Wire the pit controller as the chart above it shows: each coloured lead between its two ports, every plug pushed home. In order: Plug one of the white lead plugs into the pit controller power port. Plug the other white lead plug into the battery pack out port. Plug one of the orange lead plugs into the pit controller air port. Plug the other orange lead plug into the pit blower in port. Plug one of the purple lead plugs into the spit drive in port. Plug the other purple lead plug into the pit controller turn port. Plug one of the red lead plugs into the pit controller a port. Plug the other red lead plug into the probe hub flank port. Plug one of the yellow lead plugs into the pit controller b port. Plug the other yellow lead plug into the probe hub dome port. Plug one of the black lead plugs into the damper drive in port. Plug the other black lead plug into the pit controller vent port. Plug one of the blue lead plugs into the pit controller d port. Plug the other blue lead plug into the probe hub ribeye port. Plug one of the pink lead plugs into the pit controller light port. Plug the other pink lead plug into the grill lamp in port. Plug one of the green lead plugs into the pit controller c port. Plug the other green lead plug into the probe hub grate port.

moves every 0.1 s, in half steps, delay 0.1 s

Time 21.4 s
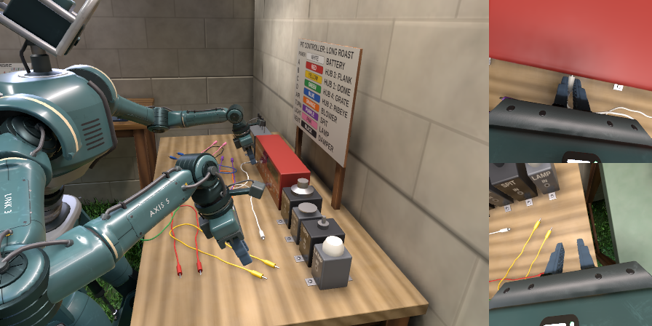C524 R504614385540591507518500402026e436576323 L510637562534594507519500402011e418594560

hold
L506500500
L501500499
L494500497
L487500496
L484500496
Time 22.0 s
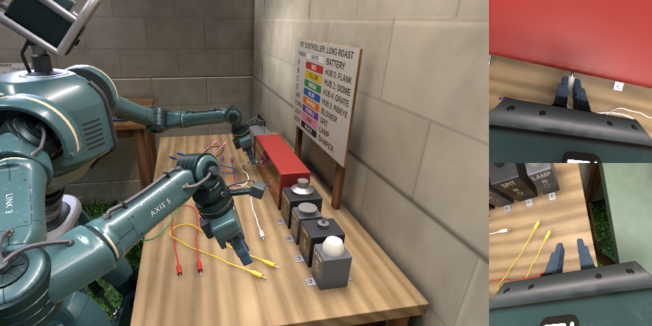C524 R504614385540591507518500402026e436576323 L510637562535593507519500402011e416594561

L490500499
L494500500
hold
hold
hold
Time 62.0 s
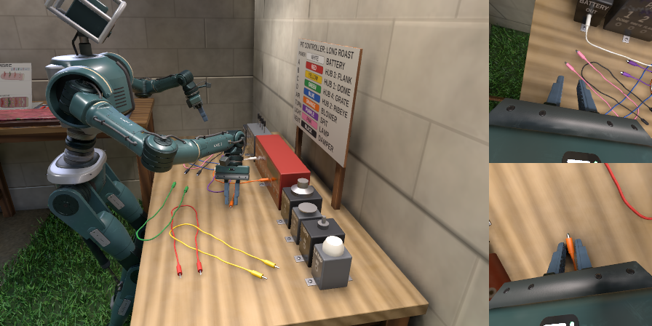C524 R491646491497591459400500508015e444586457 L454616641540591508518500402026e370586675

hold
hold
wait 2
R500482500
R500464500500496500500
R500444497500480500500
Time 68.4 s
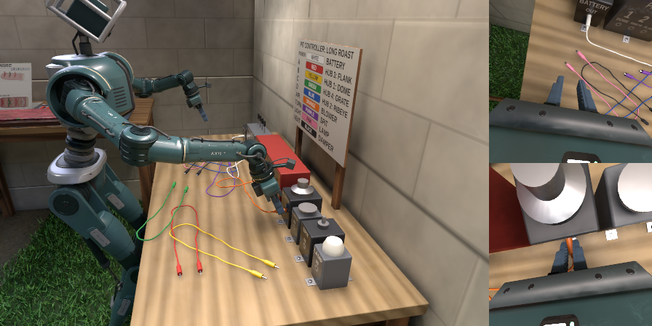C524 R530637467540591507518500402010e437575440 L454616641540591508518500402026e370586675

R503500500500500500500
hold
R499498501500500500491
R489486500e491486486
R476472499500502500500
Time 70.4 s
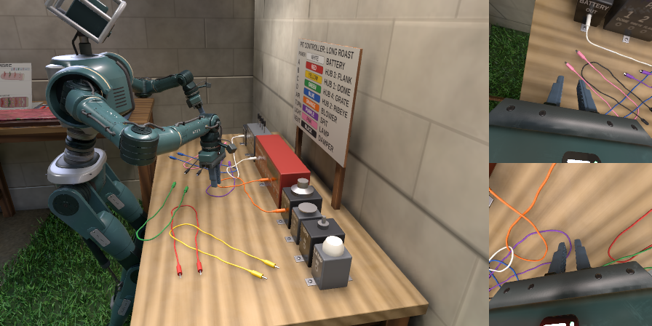C524 R476636505509599496465500406017e437576440 L454616641540591508518500402026e370586675

hold
R500500500500502500500
hold
hold
R501510501
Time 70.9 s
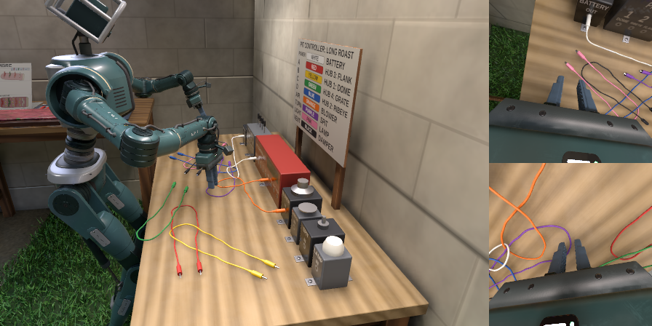C524 R475637506509599496464500407017e437576441 L454616641540591508518500402026e370586675

R503522503
R503536503501498501500
R500542503
R500538500
R500524500
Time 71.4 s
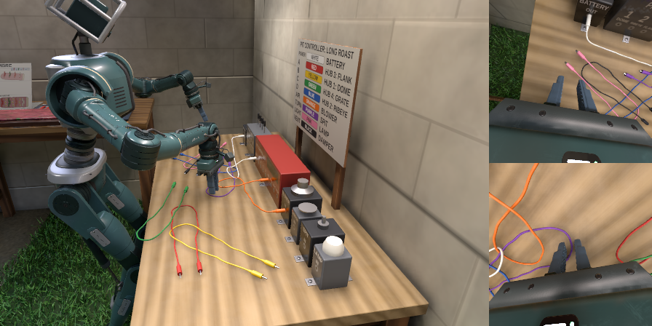C524 R476645506509600497465500406017e437579442 L454616641540591508518500402026e370586675

R500512500
hold
hold
R500500500500500500483
hold
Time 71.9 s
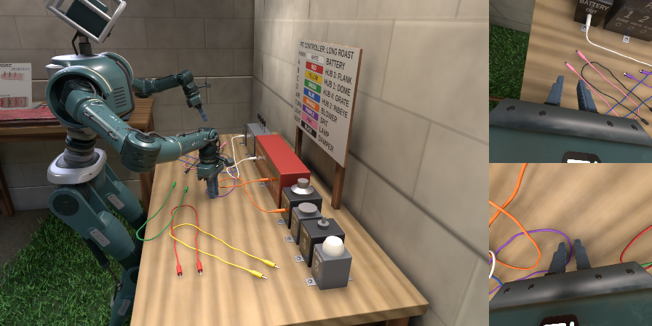C524 R476647506509600497465500406017e437580442 L454616641540591508518500402026e370586675

hold
hold
hold
hold
R503490494
R502476483500502500500e495482487
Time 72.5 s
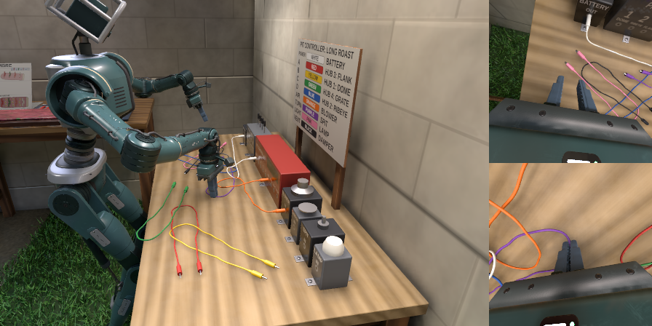C524 R476647506509600497465500406003e437580442 L454616641540591508518500402026e370586675

R506466459500506500500e484472471
R507464438500510500500e470472458
R510476419500514500500e460474452
R510492408500516500500
R511500403500516500500
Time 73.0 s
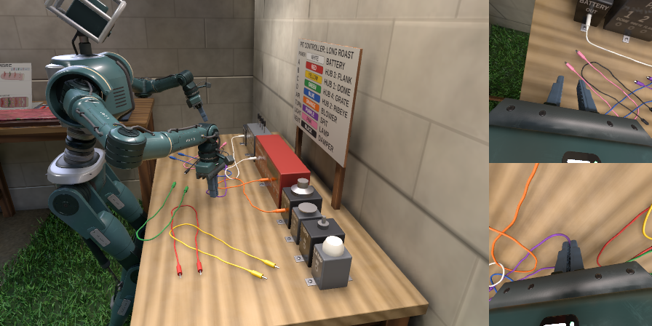C524 R477640491509600496457500410003e431574434 L454616641540591508518500402026e370586675

R511500406500518500500
R513500405497518500500
R511500406497518500500
R511500406500520500500
R513500405500520500500
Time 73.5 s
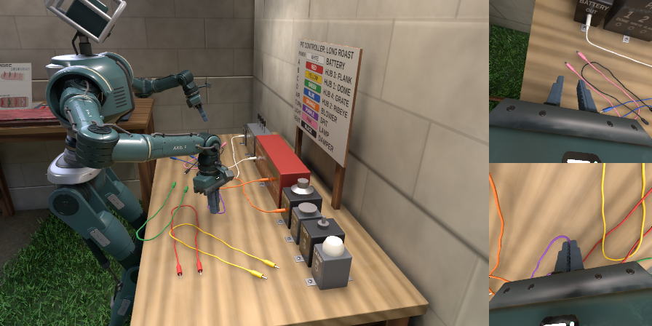C524 R480639463508600494441500419003e417569423 L454616641540591508518500402026e370586675

R511500406499520499500
R513500408499520499500
R513500408500520500500
R513500405500518500500
R513504405499516499500
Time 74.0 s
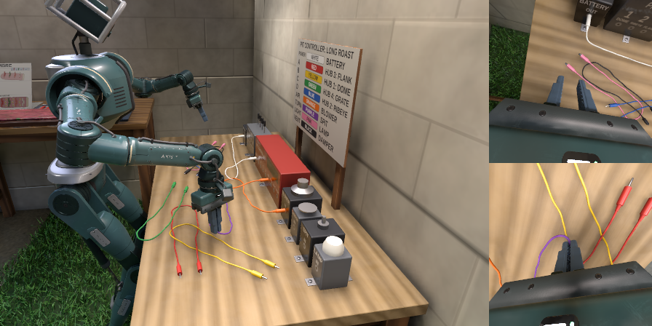C524 R483639440507600493428500430003e411566419 L454616641540591508518500402026e370586675

R511508406499514499500
R512518415500512500500
R509524426500510500500
R506522447e513500504
R503516467499502499514e509500503
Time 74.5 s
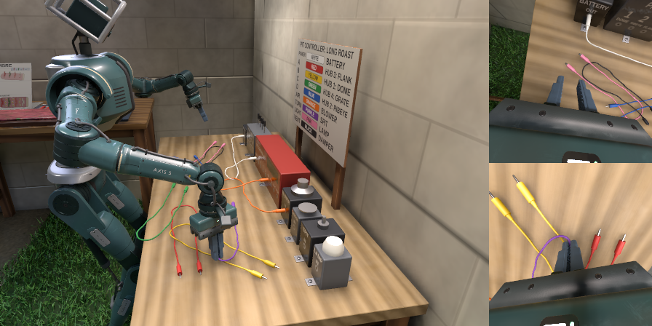C524 R485644417506600492421500439003e411566419 L454616641540591508518500402026e370586675

R502506486
hold
hold
R500500500
hold
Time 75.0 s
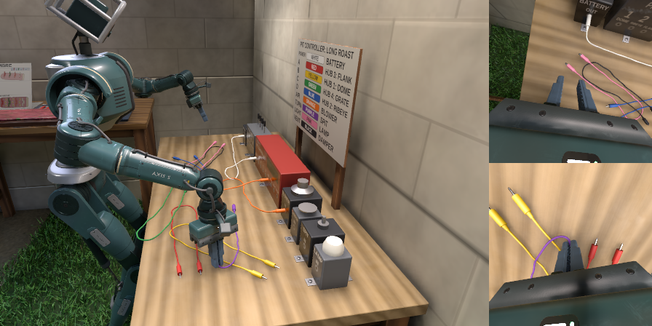C524 R486645415507599492421500439006e411566419 L454616641540591508518500402026e370586675

hold
hold
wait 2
R500482500501500501509
R500460500500496500500
R499434501499482499500
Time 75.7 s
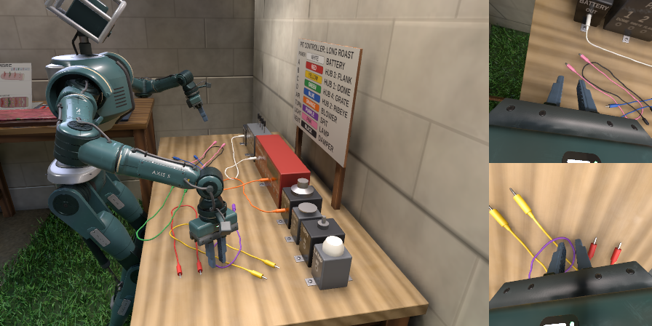C524 R486641415507599492421500438026e410565419 L454616641540591508518500402026e370586675

R496422507497468497500
R491432530496454496500
R486458556496446496500
R484478573496442496500
R483490580497442494500
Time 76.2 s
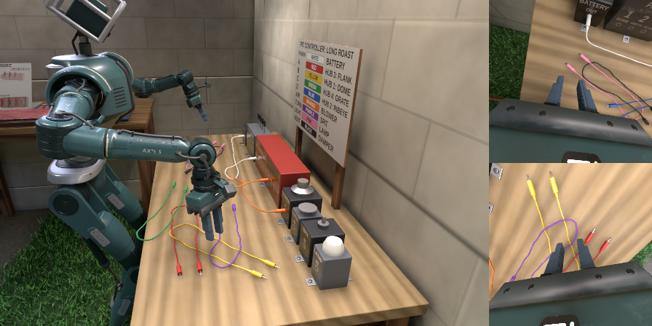C524 R483627423513599492449500414026e404561416 L454616641540591508518500402026e370586675

R483496580498440493500
R485498577500438494500
R485498574500438494500
R485496574501436493500
R487496573503436491500
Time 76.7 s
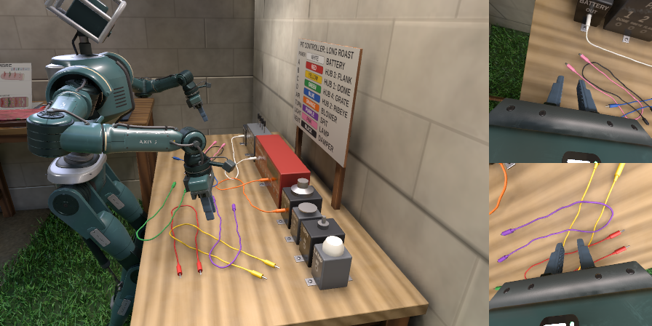C524 R479626444521598500504499400026e400559415 L454616641540591508518500402026e370586675

R489496572503436494500
R489496572503434494500
R489496572505434494500
R489496572505434494500
R492498572505436494500
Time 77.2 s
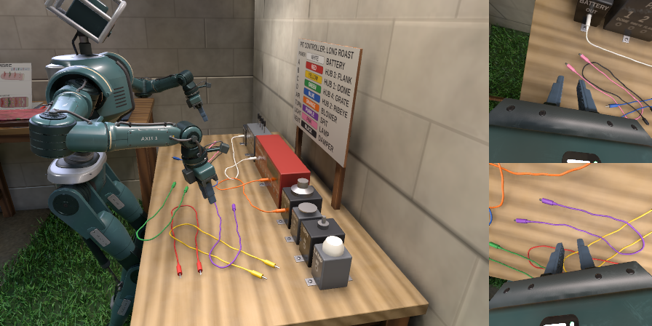C524 R477625464522596517560500420026e401560415 L454616641540591508518500402026e370586675

R492498575505436494500
R492496575507436496500e537510513
R492496578507436498500
R492494581507438498500
R493496584507442498500
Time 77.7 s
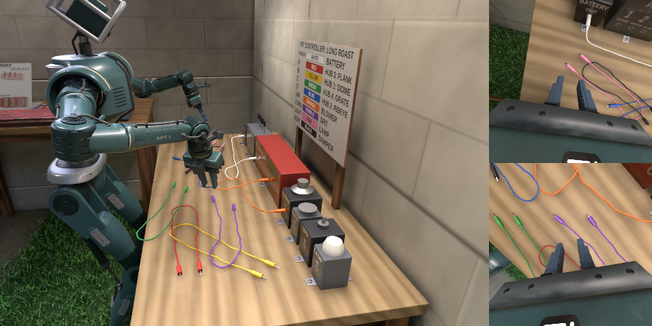C524 R475624484510594532595500468026e410563419 L454616641540591508519500402026e370586675

R491496585507444498500
R490496589507444498500
R490494592506448500500e567518549
R490494592504458501500e565514553
R488494588504468501500e557512551
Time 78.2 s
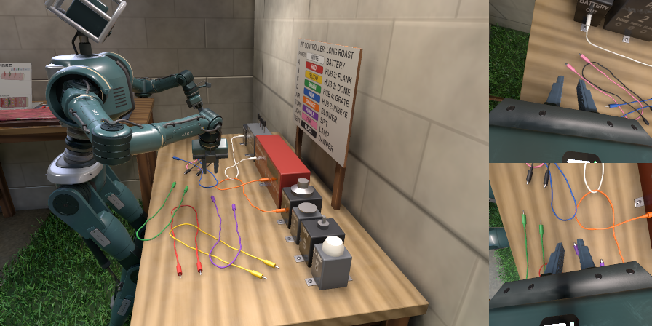C524 R473622508493592538598500518026e426569428 L454616641540591508519500402026e370586675

R491496568503482500500
R494498544
R496500521
R497500506500500500500
R500500500
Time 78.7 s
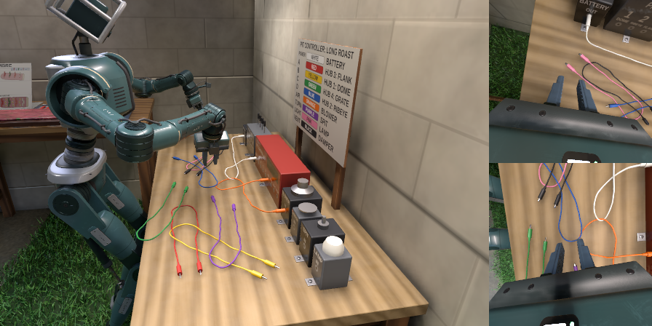C524 R471622521488592539596500529026e436571438 L454616641540591508518500402026e370586675

hold
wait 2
B500498500
B500492500
B500484500
B500477500
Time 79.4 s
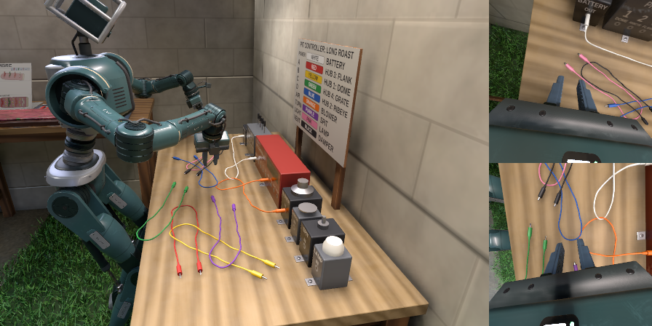C524 R471622519488592538596500530026e436571436 L454616640540591508518500402026e371586673

B500471500
B500469500
B500470501
B500474501
B500480500
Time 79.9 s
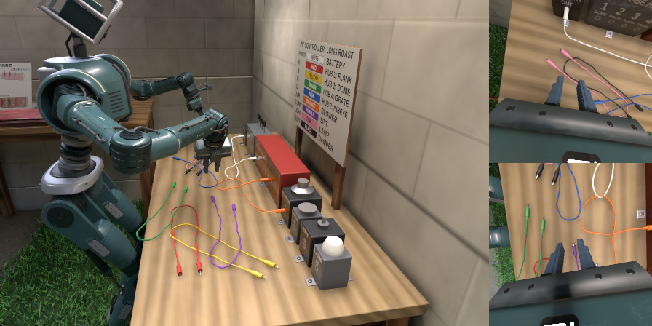C524 R474622504488591539595500530026e439571422 L456616624540591508519500402026e373586659

B500487500
hold
hold
R500502503 B500500500
R500514500
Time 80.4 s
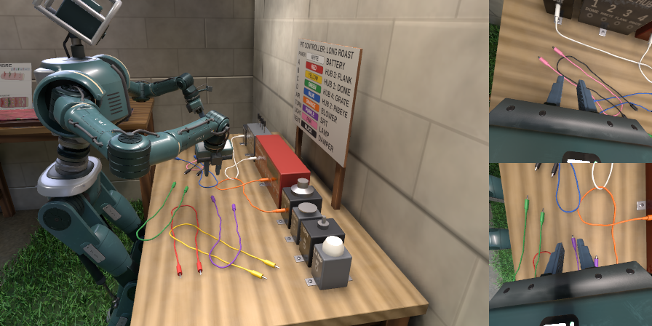C524 R475622500488592539595500530026e440571416 L457616620540591508519500402026e374586653

R501528499
R499548501
R499560504
R500554503
R500534500
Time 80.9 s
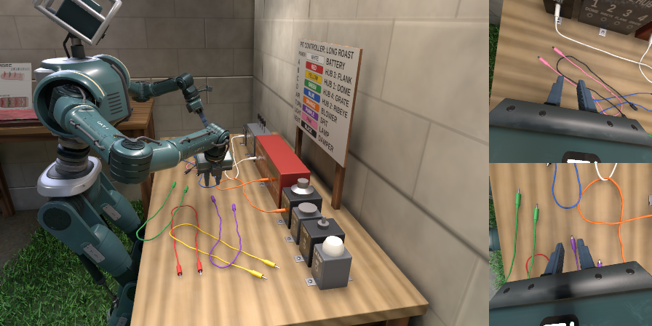C524 R475634500488592538595500530026e440576417 L457616620540591508519500402026e374586653

R500516500
hold
hold
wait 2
R501508499
R501520499500502500500
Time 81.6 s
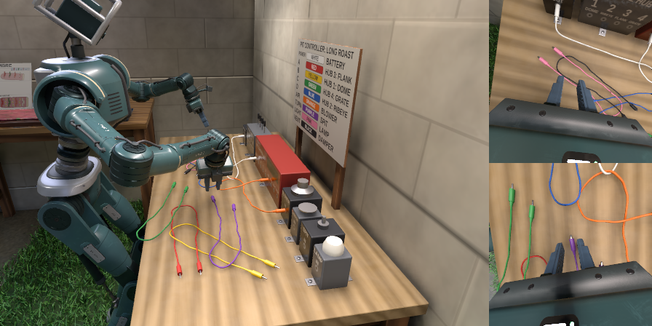C524 R475636500488592538595500530026e439577417 L457616620540591508519500402026e374586653

R503528500
R504530498503502500500
R501532499
R501530499500502500500
R500522500
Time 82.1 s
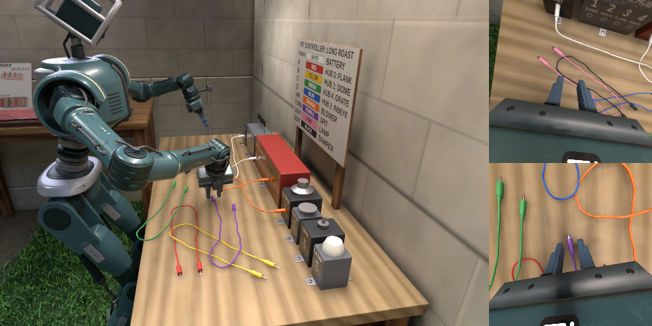C524 R476644500488591540596500529026e439580418 L457616620540591508519500402026e374586653

R500512500
hold
hold
R500500500500500500474
hold
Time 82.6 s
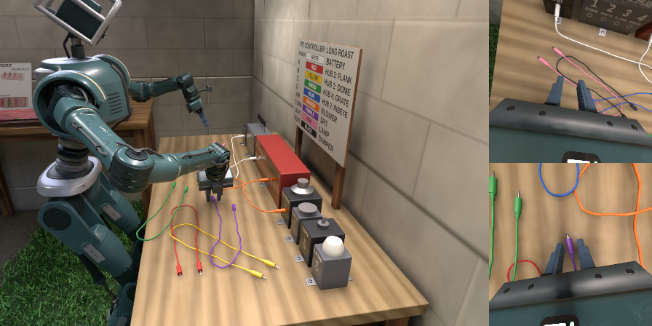C524 R476646500489591539596500528023e439581418 L457616620540591508519500402026e374586653

hold
hold
hold
hold
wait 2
R500484500
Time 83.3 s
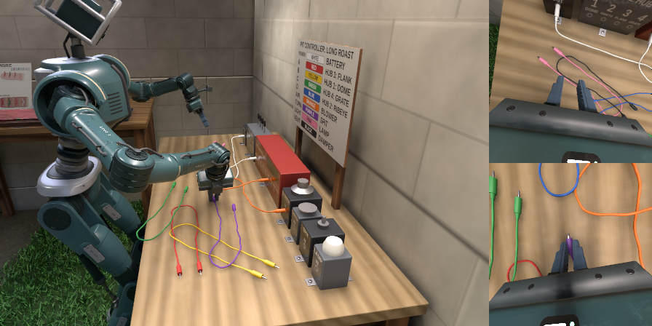C524 R476646500489591539596500528010e439581418 L457616620540591508519500402026e374586653

R501462499
R504434493500510500500e497468483
R509418481500524500500e489458473
R526438455500534500500
R543472431500542500500
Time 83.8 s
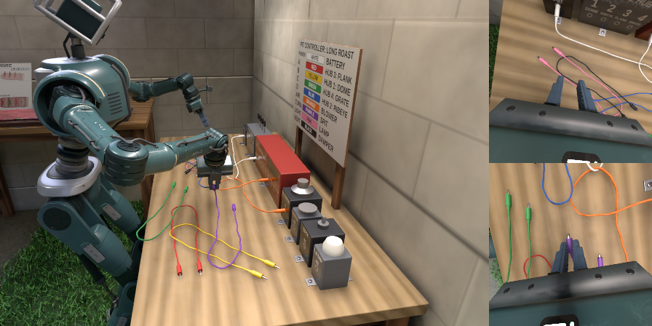C524 R478631495495591540599499513010e436574413 L457616620540591508519500402026e374586653

R553492418501546501500
R553498415500548500500
R551500416500550500500
R553500418500552500500
R553500421500552500500
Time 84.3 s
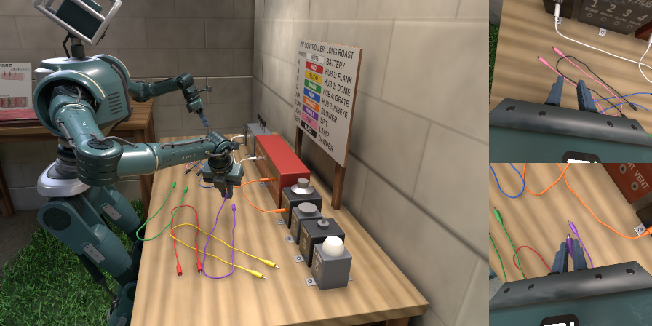C524 R490630474511591540596500473010e428571405 L457616620540591508519500402026e374586653

R551500422497552500500
R551500422497554500500
R551500422500554500500
R553500421500554500500e494488495
R554500419499552499500
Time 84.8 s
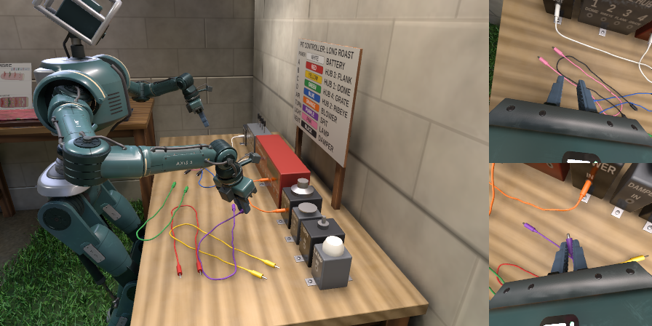C524 R505630451530591528568500426010e423568402 L457616620540591508519500402026e374586653

R556498421499550499500
R557500419500548500500
R560500416500546500500
R563504416499544499500
R565520437499534499500
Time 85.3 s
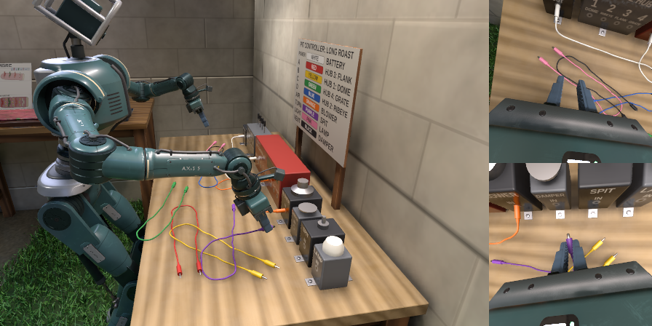C524 R519629431538591514533500406010e426569403 L457616620540591508519500402026e374586653

R565536460500524500500
R552536483500514500500
R535526498
R516512504
R504504504
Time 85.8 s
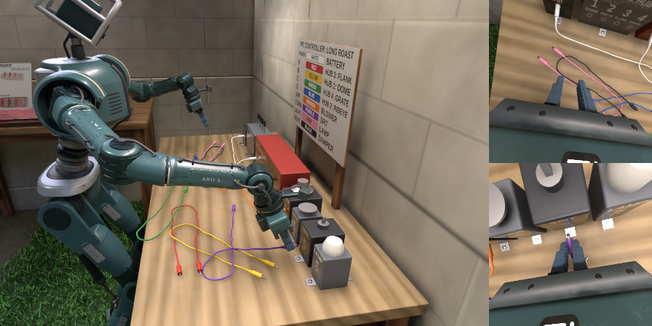C524 R532637423540591508518500402010e436573413 L457616620540591508519500402026e374586653

hold
hold
hold
R508500500
R517502500
R521500501
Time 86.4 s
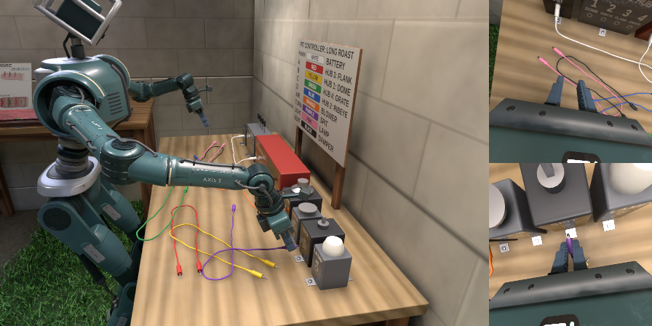C524 R533637423540591508518500402010e437574414 L457616620540591508519500402026e374586653

R518500501
R516500504
R517500505
R523500505499500499500
R526500505
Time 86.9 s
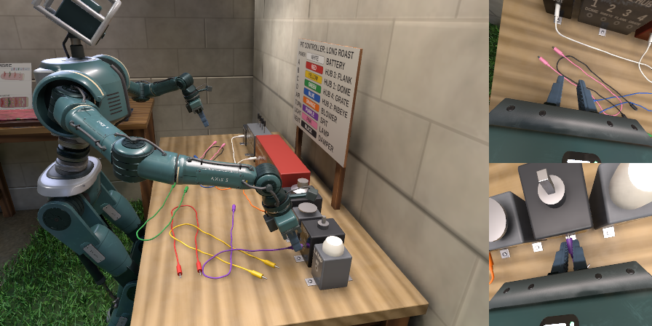C524 R537637423539592507518500402010e441575418 L457616620540591508519500402026e374586653

R523500505
hold
R507500501
R500500500
R497500500
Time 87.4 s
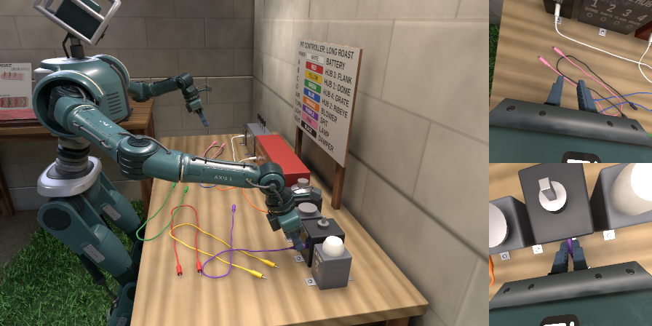C524 R538637424538592507518500402010e443575420 L457616620540591508519500402026e374586653

hold
hold
R501500501
R504500501500500500516
hold
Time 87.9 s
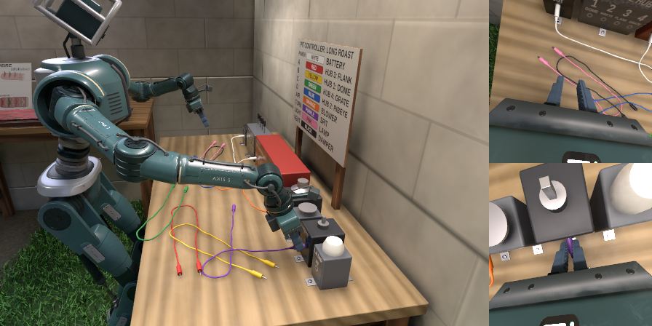C524 R538637424540591507518500402015e442575419 L457616620540591508519500402026e374586653

hold
hold
R497498500
R490486499
R480472501500496500500e482478472
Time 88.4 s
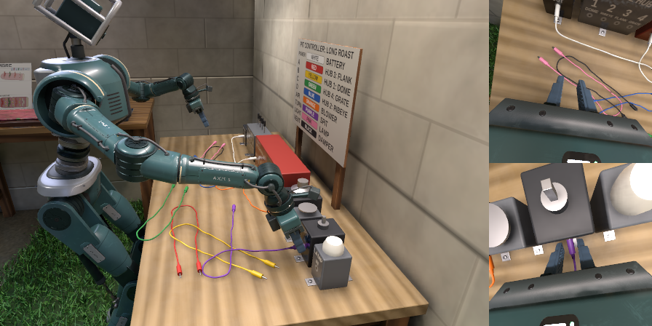C524 R538637424540591507518500402026e442575419 L457616620540591508519500402026e374586653

R464460515500484500500
R450460535500470500500
R448474555501460501500
R448492569501454501500
R450502574501448501500
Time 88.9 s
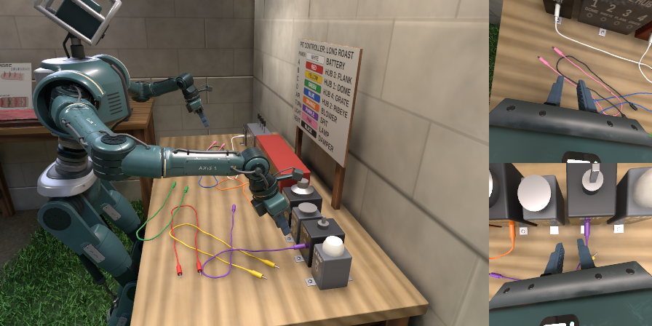C524 R526628435537591518545500411026e433570409 L457616620540591508519500402026e374586653

R450504571500446500500
R453502571500446500500
R454502569501446501500
R455502571501444501500
R455502571500444500500
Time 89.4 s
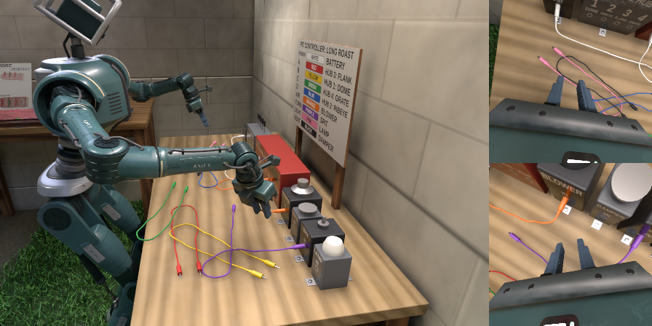C524 R514629452525591532579500439026e431571408 L457616620540591508519500402026e374586653

R455500571500448500500e509502508
R454502572500450500500e517500514
R453502576501450501500
R451506578501454501500
R451518575500462500500
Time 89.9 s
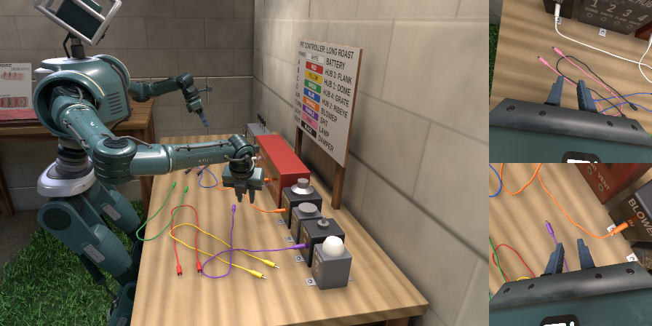C524 R502630472507591540599500483026e434572410 L457616620540591508519500402026e374586653

R455528565500472500500
R467528546501484501500
R480524527
R490514513500500500500
hold
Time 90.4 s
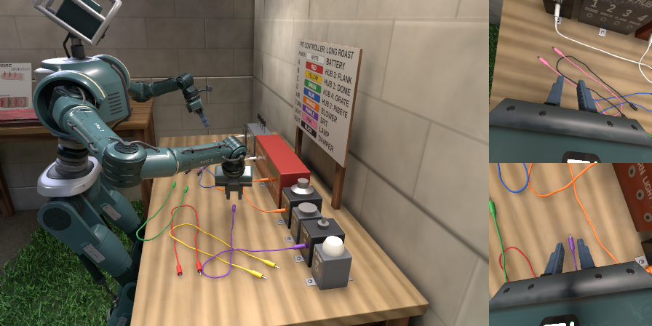C524 R494636485500591541600500501026e437576414 L457616620540591508519500402026e374586653

hold
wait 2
R501508499
R501518499500502500500
R499526499500504500500
R500530497
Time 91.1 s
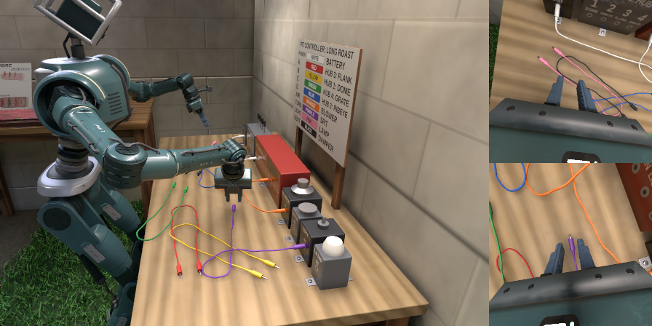C524 R494638485500591541600500499026e437577415 L457616620540591508519500402026e374586653

R501530499
R500528500
R500522500
R500512500
R500506500
